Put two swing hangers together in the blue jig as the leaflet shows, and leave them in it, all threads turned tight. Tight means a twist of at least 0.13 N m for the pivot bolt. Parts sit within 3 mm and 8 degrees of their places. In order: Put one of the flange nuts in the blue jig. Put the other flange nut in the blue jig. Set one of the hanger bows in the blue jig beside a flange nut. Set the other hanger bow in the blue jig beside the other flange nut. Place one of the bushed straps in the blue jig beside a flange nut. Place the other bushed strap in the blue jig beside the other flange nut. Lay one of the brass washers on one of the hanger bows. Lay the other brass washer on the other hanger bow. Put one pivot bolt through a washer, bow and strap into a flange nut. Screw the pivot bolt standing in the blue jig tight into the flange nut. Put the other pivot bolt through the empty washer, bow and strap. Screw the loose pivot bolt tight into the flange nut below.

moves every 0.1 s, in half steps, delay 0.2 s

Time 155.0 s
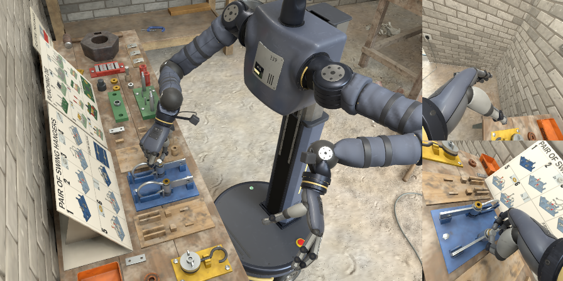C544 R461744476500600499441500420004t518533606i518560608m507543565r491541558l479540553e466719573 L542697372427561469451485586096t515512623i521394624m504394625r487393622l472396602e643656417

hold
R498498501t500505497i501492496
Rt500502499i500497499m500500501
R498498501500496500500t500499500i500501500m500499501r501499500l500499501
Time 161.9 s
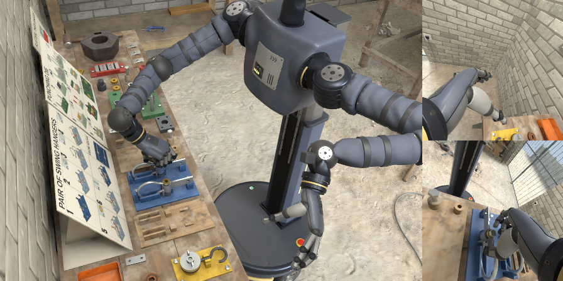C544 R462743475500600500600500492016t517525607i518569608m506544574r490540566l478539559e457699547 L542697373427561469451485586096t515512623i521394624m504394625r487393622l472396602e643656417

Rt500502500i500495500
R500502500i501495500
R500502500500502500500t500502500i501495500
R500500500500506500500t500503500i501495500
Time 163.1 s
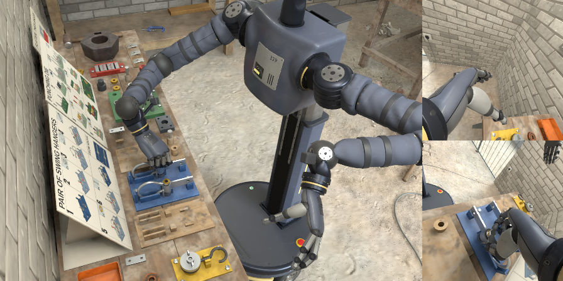C544 R461744475499600501573501432005t518532606i518560608m506544571r490540562l479539556e457706564 L542697372427561469451484586096t515512623i521394624m504394625r487393622l472396602e643656417

R500500503498586501500
R501500502500570500500m500500497r500501497l500500498
R500500503500558500500
R498500501498550501500t502516491m501500497l500501499
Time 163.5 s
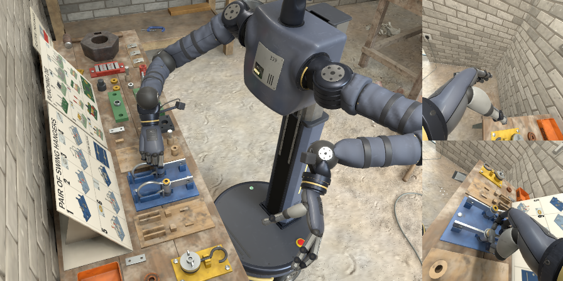C544 R461743475500600500510500401004t518532606i519560608m506544567r490540559l479539554e459711576 L542697372427561469451484586096t515512623i521394624m504394625r487393622l472396602e643656417

R500500500498540501500
R501500502500534500500m500501498r499501499l500501499
R501500502503528500500
R500500500501524502500
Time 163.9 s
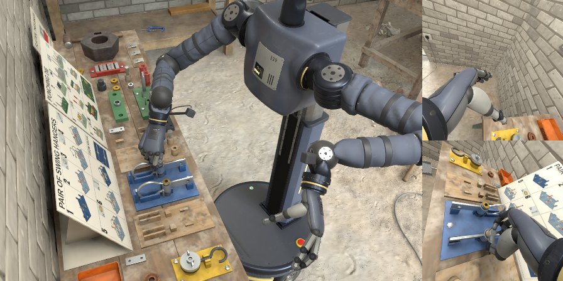C544 R461744475500600500473499404004t518532606i519560608m507544563r491541557l479540552e463715577 L542697372427561469451484586096t515512623i521394624m504394625r487393622l472396602e643656417

R500500500500522500500r500502499l500501499
R500498503500518500500
hold
R500498500
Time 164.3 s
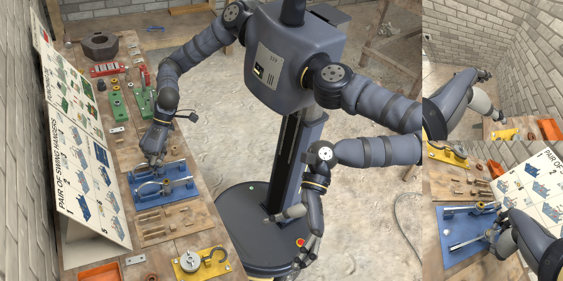C544 R461744475500600500455500411005t518532606i519560608m506545562r490542556l478541551e465717575 L542697372427561469451484586096t515512623i521394624m504394625r487393622l472396602e643656417

hold
hold
R500500500500508500500
R500500500500516500500
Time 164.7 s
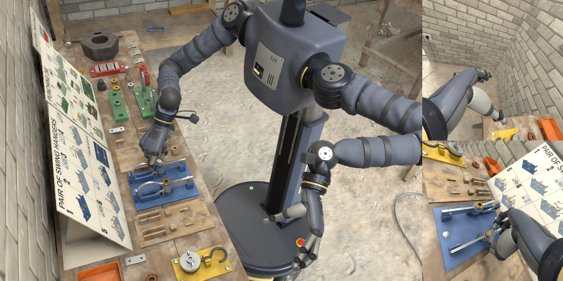C544 R461744476500600500451500413005t518532607i519560609m506545562r490543556l478542550e465718574 L542697372427561469451484586096t515512623i521394624m504394625r487393622l472396602e643656417

R500500500500520500500
R500498500500518500500
hold
R498500501500504500500
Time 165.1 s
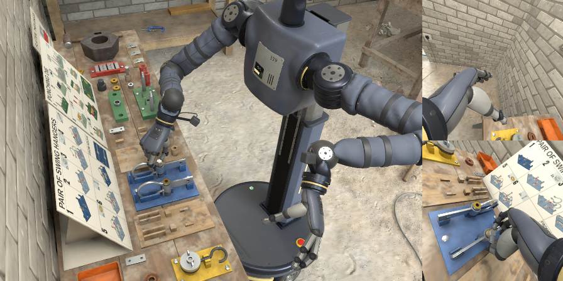C544 R461744476500600500442500419005t517533606i519560609m506545562r490543556l478542550e466719573 L542697372427561469451485586096t515512623i521394624m504394625r487393622l472396602e643656417

hold
hold
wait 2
R500500500500498500500t501508496i501490495
R500500500500494500500t499500500i500499500
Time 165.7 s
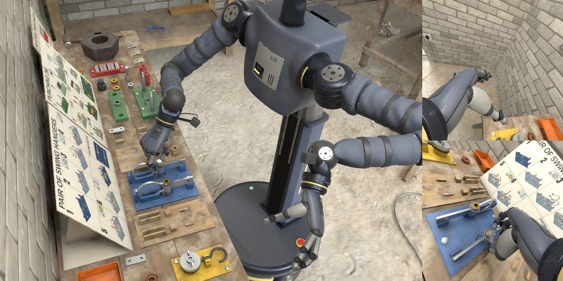C544 R461744476500600500440500420005t517532606i519560609m506545562r490543556l478542550e467720572 L542697372427561469451484586096t515512623i521394624m504394625r487393622l472396602e643656417

R500500500500482500500t500498500i500501500
R500500500500466500500t500497501i500503500
R500500500502444499500t500496500i500504500
R500500500502424499500t499493500i499509499m500499503r500499502l500499501
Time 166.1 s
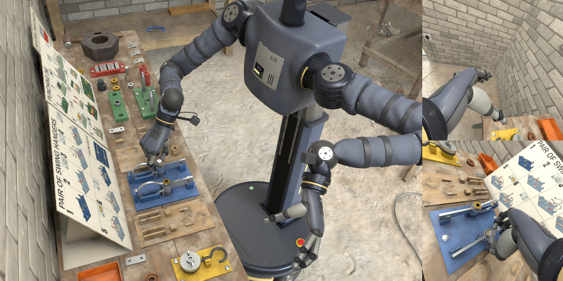C544 R461743475500600500448500415007t517531607i519561609m506545562r490543556l478542550e466719573 L542697372427561469451484586096t515512623i521394624m504394625r487393622l472396602e643656417

R500500500500414500500t500496500i499506499m500499507r500496504l501498505
R499500498499412498500t500498499m500499508r500499505l500499504
R500500497499412498500m500500506r500499503l501498504
R502498499499420498500m500500505r500501504l500499504
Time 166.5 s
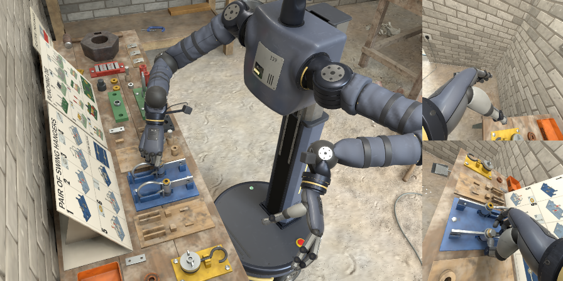C544 R461744475499600501501501400016t517525607i518569608m506544567r490541559l478540553e461712577 L542697373427561469451485586096t515512623i521394624m504394625r487393622l472396602e643656417

R503498498499448498500l501499504
Rr500501503
Rm500500501r500500502
Rl500500501
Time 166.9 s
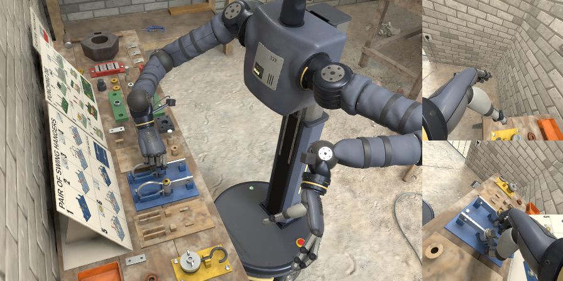C544 R461743475500600500546500411016t517525606i518569608m506543573r490541563l479539558e457707573 L542697372427561469451484586096t515512623i521394624m504394625r487393622l472396602e643656417

Rr500499501
Rr500499501
Rt500505500i500495500r500499501
R498500501
Ri500495500
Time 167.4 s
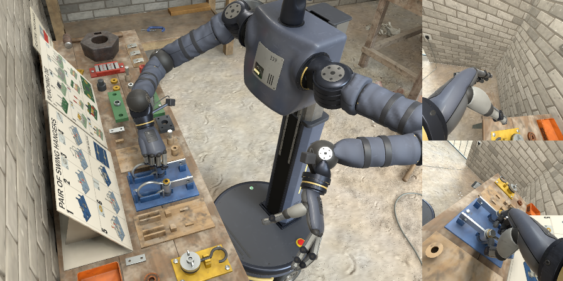C544 R461743475500600500546500411016t517525606i518568608m506543574r490540565l479539559e457707572 L542697372427561469451484586096t515512623i521394624m504394625r487393622l472396602e643656417

Ri500495500
R500500500500504500500t500501500i500495500
R500500500500508500500t500502500i501495500
R501500502500512500500t500503500i500499499
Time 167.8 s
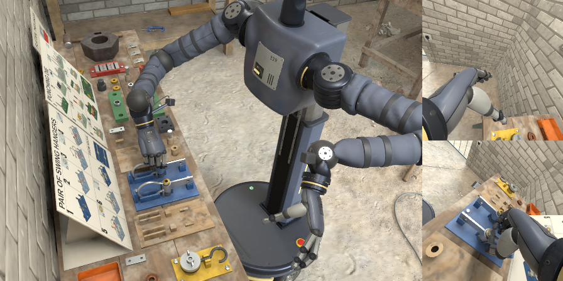C544 R461743475500600500545500411007t517530606i518562608m506543574r490540566l479539559e457707572 L542697372427561469451485586096t515512623i521394624m504394625r487393622l472396602e643656417

R500500503500520500500t501502499i501497498
R500500503500526500500t501508496i501491495m500500498r500500498l500501498
R500500500500528500500t502513493i503485491m500500497r500500497l501500497
R500500500500536500500t502515492i503484490m500500497r500500497l501501497
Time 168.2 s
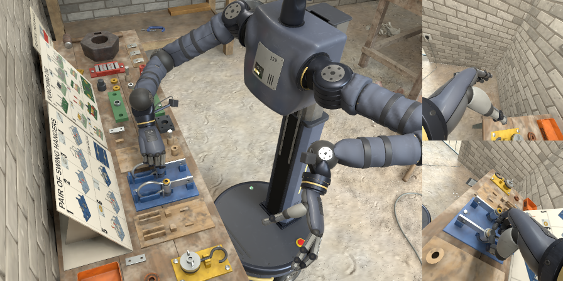C544 R461743475500600500534500406005t517532606i518560608m506543574r490540566l479539559e457708574 L542697372427561469451484586096t515512623i521394624m504394625r487393622l472396602e643656417

R501500502500552500500t502516492i504482490m500500497r500500497l501501497
R500500503500558500500m500500497r500500497
R502500503500554500500m500500497r500500497l500500498
R501500502500546500500m500500497r500500497l500500498
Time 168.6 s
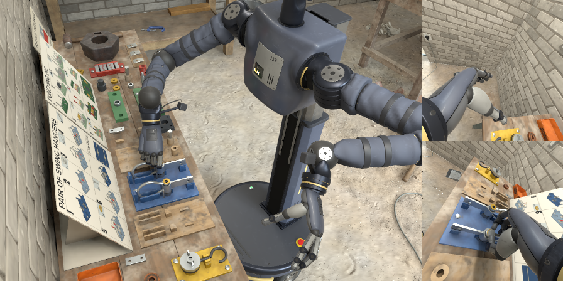C544 R461743475500600500504500400004t518532606i519560608m506544570r490540562l479540555e459710577 L542697372427561469451484586096t515512623i521394624m504394625r487393622l472396602e643656417

R498502501500540500500
R498502501501534502500m500500497r500501498l500501498
R500502503501528502500
R501502502500522500500
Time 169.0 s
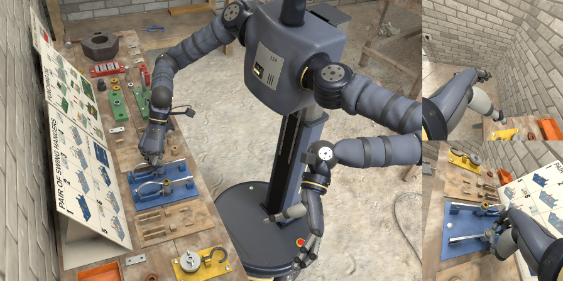C544 R461743475500600500471500404004t517532606i518560609m506544567r490540559l479540553e462713577 L542697372427561469451484586096t515512623i521394624m504394625r487393622l472396602e643656417

R500502500500520500500m500501498r499501499l500501499
R498500501500516500500
hold
Rr500501499
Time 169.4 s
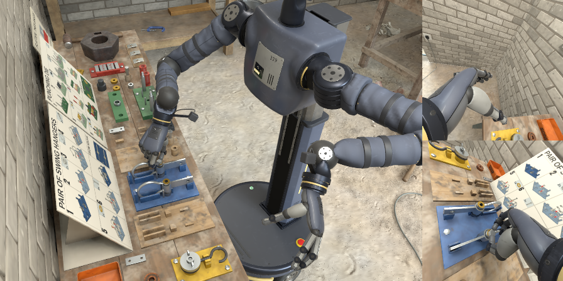C544 R461743476500600500456500410005t517532606i518560609m506544564r490541557l478542552e463716575 L542697372427561469451485586096t515512623i521394624m504394625r487393622l472396602e643656417

hold
hold
R500502500500508500500
R500502500500516500500
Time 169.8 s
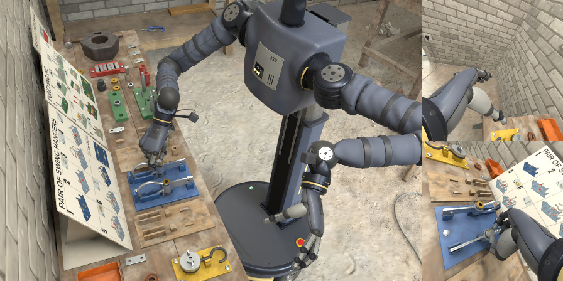C544 R461743476500600500455500411005t517532606i518560609m506545563r490542556l478542551e464716575 L542697372427561469451484586096t515512623i521394624m504394625r487393622l472396602e643656417

R501502502500520500500
R500502503501518502500e503502490
R498502501503512500500
hold
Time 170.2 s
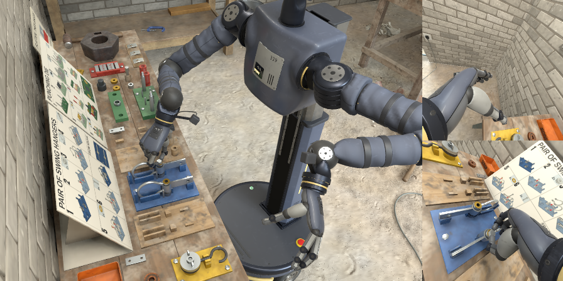C544 R461743476500600499445499416005t516533606i518560609m506545563r490542556l478542551e465718574 L542697372427561469451484586096t515512623i521394624m504394625r487393622l472396602e643656417

hold
R498502501500500500500t503512494i503486492
R500502500500494500500t501504498i501495498
R500502500500482500500t500499500i500501500
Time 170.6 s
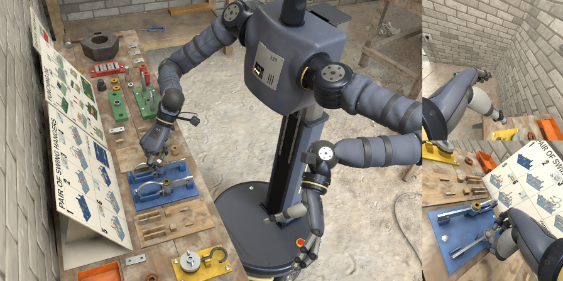C544 R461743476500600501443500418005t517532607i518560609m506545563r490542556l478542551e465717573 L542697372427561469451484586096t515512623i521394624m504394625r487393622l472396602e643656417

R500502500500466500500t499497500i499502500
R500502500502440499500t499496502i499504500
R502502499502418499500t499495501i499505500
R502502499499408498500t500495500i499509500m500499505r500499502l501498502
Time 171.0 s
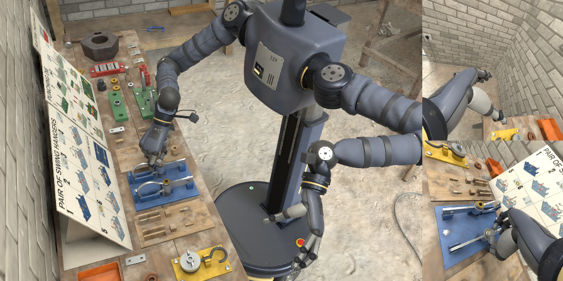C544 R461743476499600501459500409008t517530607i518561609m506545563r490542556l478542551e463716575 L542697372427561469451484586096t515512623i521394624m504394625r487393622l472396602e643656417

R502502499499404498500i499508499m500500506r500498506l500499503
R500498497499404498500t501499499i500504499m500500506r500500505l500498506
R502496496499410498500i500499499m500500506r500500503
R500496497499444498500i500498500m500499505r500500502l500500503
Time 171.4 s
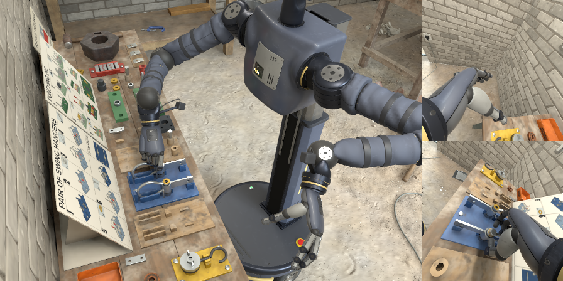C544 R461744476499600501526501403017t516525607i517570608m506544568r490541560l478540554e458708577 L542697373427561469451485586096t515512623i521394624m504394625r487393622l472396602e643656417

R500498500499480498500r500500502l500500502
Rr500500502
R501500502500500500500r500500502
Rt500503500i500496500r500499503l501500501
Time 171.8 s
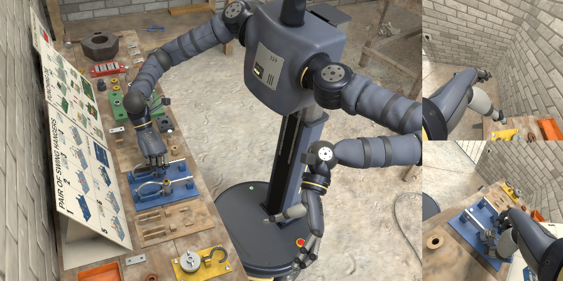C544 R461744475500600500557500418016t517525606i517569608m506543574r490541563l478540558e456705571 L542697372427561469451484586096t515512623i521394624m504394625r487393622l472396602e643656417

R499500498t500504500i500495500r500499502
Rt500504500i500495500
Rt500503500i500495500
Ri500495500
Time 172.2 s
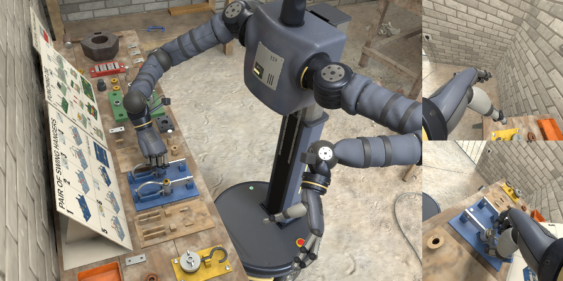C544 R461744475500600500557500418011t517528606i517565608m506543574r490540566l479539559e456705570 L542697372427561469451484586096t515512623i521394624m504394625r487393622l472396602e643656417

Rt500502500i500495500
Rt500502500i500499500
Rt500501500i500499500
Rt501505497i501493496m500500499r500500499l500500499
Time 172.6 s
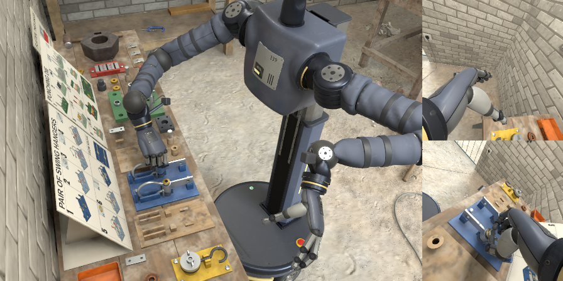C544 R461743475500600500557500417006t517531607i518560608m506543574r490540566l479539559e456705570 L542697372427561469451485586096t515512623i521394624m504394625r487393622l472396602e643656417

Rt502511494i503487493m500500497r500500497l500500497
Rt502515492i504484490
Ri503484490m500500497r500500497l501500497
R501500502500502500500t501517492i503483490m500500497r500500497l501501498
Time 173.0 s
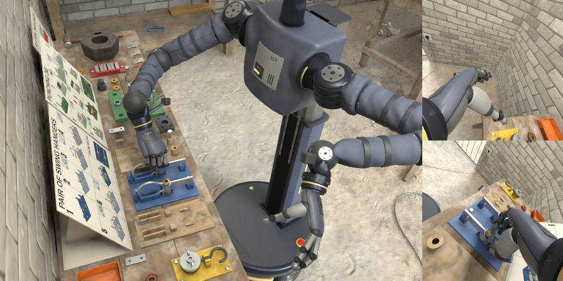C544 R461743475500600500556500417004t518532606i519560608m506543572r490540564l479540557e456705570 L542697372427561469451484586096t515512623i521394624m504394625r487393622l472396602e643656417

R500500500500506500500m500500497r500500497l501501498
R501500502500510500500m500500497r500500497l500500498
R501500502500516500500m500500497r500500497l500500498
R500502503500524500500
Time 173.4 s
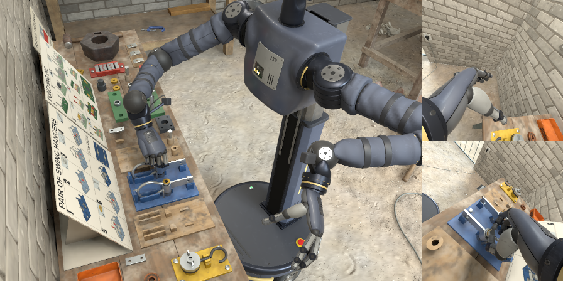C544 R461743475500600500554500416004t518532607i519560609m506543568r490540561l479540555e456705571 L542697372427561469451484586096t515512623i521394624m504394625r487393622l472396602e643656417

R500500503500530500500t502516491m500500497r500501498l500501498
R500500503500534500500
R498502501500530500500
R498502501500522500500t505516490i502482488m500501499r499501499l500501499
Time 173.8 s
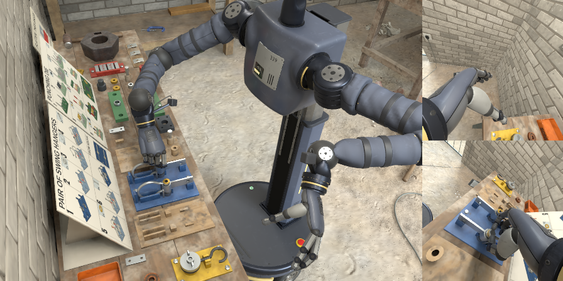C544 R461743475500600500538500407004t516533607i520560609m506543565r490540558l479541552e456705574 L542697372427561469451484586096t515512623i521394624m504394625r487393622l472396602e643656417

R498502501500512500500
hold
Rm500501499r500502499
hold
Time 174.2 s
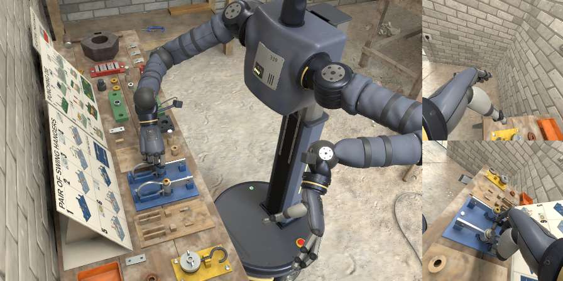C544 R461743475500600500525500403005t514533607i520560609m506544563r490541557l478542551e457706576 L542697372427561469451484586096t515512623i521394624m504394625r487393622l472396602e643656417

Rt505513494i501486492r500501500
Rt502504498i500495498r500499500
R497502500t500499500i500501500m500499501
Rt501498500i501502500r500499500
Rt500496502i500504500
Rt500495501i500505500
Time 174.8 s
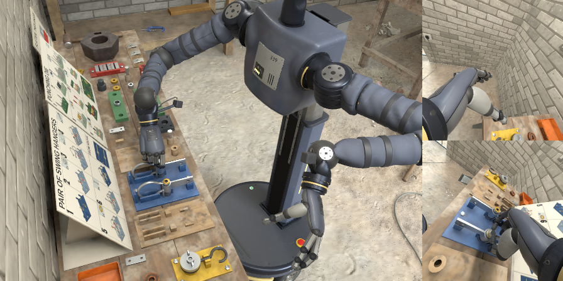C544 R461743475500600500525500403006t513532607i519561609m506544563r490542556l478542551e457706576 L542697372427561469451484586096t515512623i521394624m504394625r487393622l472396602e643656417

Rt501494499i498508499m500499505r500499504l500498504
Rt502497499i498505499m500499507l500499503
Rt503498499m500499507r500499507l501498505
Rt502500500i499499500m500500506l500500503
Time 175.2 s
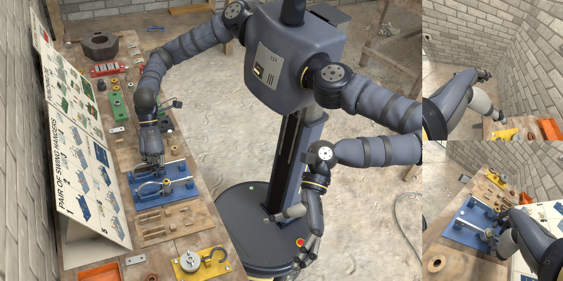C544 R461743475500600500525500403015t514526607i518568609m506543566r490541559l478541553e457707576 L542697372427561469451485586096t515512623i521394624m504394625r487393622l472396602e643656417

R500498500m500501504r500500504l500500503
R500488500r500500502l500500502
R501478504r500500502
R503472530500498500500i500500499
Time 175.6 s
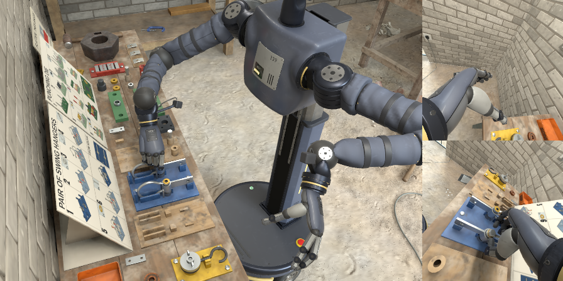C544 R461743475500600500525500403016t516525607i517568608m506543573r490540565l478540557e457707576 L542697372427561469451485586096t515512623i521394624m504394625r487393622l472396602e643656417

R508474560500496500500l500500501
R511478583500496500500
R512482594500494500500
R514492593502494499500l501499501
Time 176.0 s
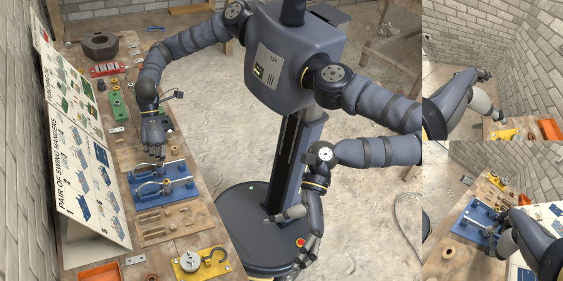C544 R462738483500600500527500404016t516525607i517568607m506544574r490540566l478540559e456704582 L542697372427561469451484586096t515512623i521394624m504394625r487393622l472396602e643656417

R512504584502494499500
R510514573502494499500
R508518562
R506520551500496500500
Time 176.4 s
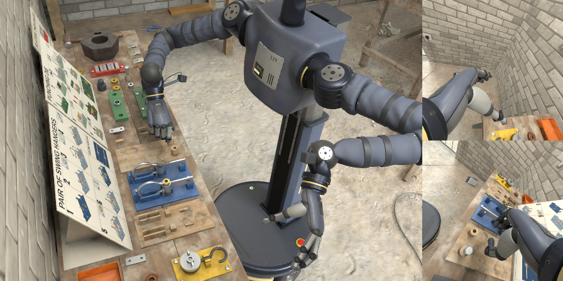C544 R465737502499600500531500405016t517525607i517568607m506544574r490540566l479539560e459700600 L542697373427561469451484586096t515512623i521394624m504394625r487393622l472396602e643656417

R506518541
R505514529
R502510519
R501506512
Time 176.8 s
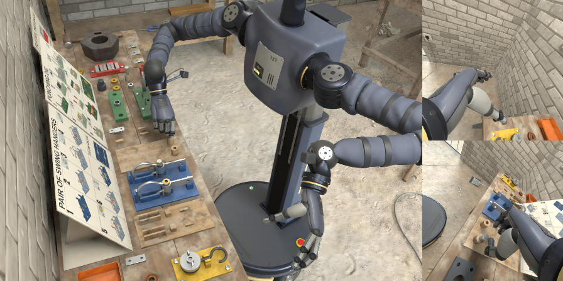C544 R467741513499600500533500406016t517525607i517568607m506544574r490540566l479539560e463697612 L542696373427561469451485586096t515512623i521394624m504394625r487393622l472396602e643656417

hold
hold
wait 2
R499512498500498500500
R500522497
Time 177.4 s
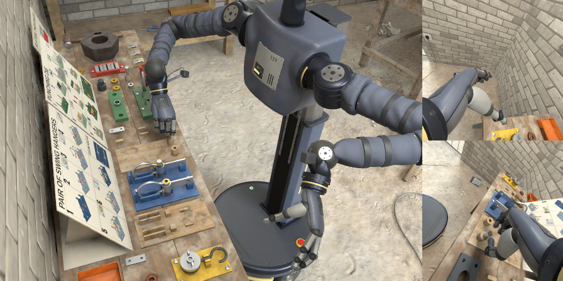C544 R467742515500600500533500406016t517525607i517568607m506544574r490540566l479539560e464696615 L542697372427561469451485586096t515512623i521394624m504394625r487393622l472396602e643656417

R500524497
R500518500499500498500
R501510502
hold
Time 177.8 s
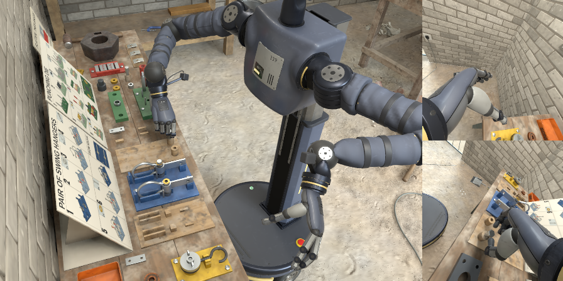C544 R467745514500600500534500406016t517525607i517568607m506544574r490540566l479539560e465698614 L542697372427561469451485586096t515512623i521394624m504394625r487393622l472396602e643656417

R500500500
hold
Rt501504499i500496500
Rt501505500
R500500500i501495500
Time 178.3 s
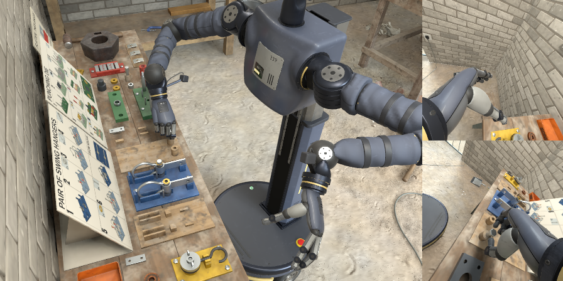C544 R467746514500600500534500406015t517526607i517568607m506544574r490540566l479539560e465698615 L542697372427561469451485586096t515512623i521394624m504394625r487393622l472396602e643656417

Ri500495500
Rt500501500i500495500
Rt500502499i500495500
Rt500503499i501495500
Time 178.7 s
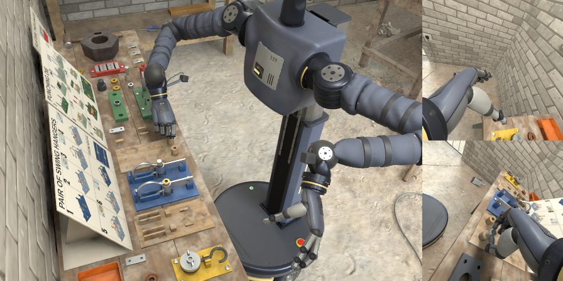C544 R467746514500600500534500406007t517530607i518562608m506544574r490540566l479539560e465698615 L542697372427561469451485586096t515512623i521394624m504394625r487393622l472396602e643656417

Rt500500499i500499499
Rt501503498i501497497m500500498r500500498l500500498
Rt501506497i501495496m500500497r500500497
R500496500m500500497r500500497l501500497
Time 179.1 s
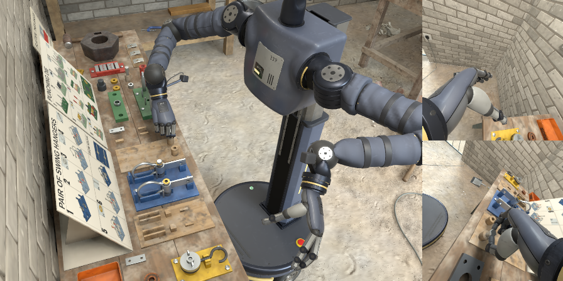C544 R467746514500600500534500406006t517531606i518560608m507544574r490540566l479539560e465698615 L542697372427561469451485586096t515512623i521394624m504394625r487393622l472396602e643656417

R500480500t500506498i501493498m500500497r500500497
R500464500m500500497r500500497l501501497
R500456500m500500497r500500497
R499454496m500500497r500500497l500500498
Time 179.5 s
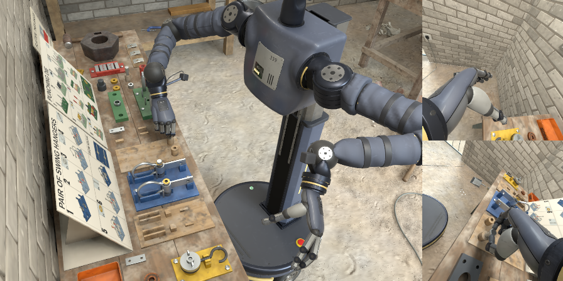C544 R467744514500600500534500406004t518532606i518560608m507544570r490540562l479539556e465697615 L542697372427561469451485586096t515512623i521394624m504394625r487393622l472396602e643656417

R500460474502498499500i501493496m500500497r500500497l500500498
R503466448502494499500
R503466422500492500500m500500497r500501498l500501498
R503464409498490501500
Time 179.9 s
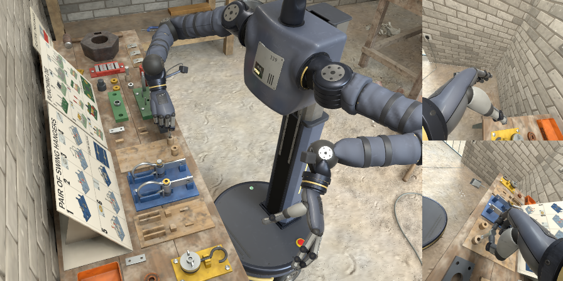C544 R467735511501600500535500406004t518533606i518559608m507544566r490540559l479540553e462696612 L542696373427561469451485586096t515512623i521394624m504394625r487393622l472396602e643656417

R504470404498490501500
R504480401500490500500m500501499r499501499l500501499
R506492402500490500500
R504498404498490501500
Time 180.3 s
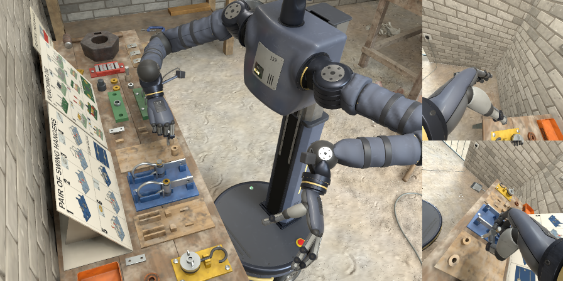C544 R467728491500600500541500409004t518533606i518559608m507544563r490541557l479541552e456700592 L542697372427561469451485586096t515512623i521394624m504394625r487393622l472396602e643656417

R505502411498490501500r500502499
R505502421498492501500
R503504432497494500500
R502502440497494500500
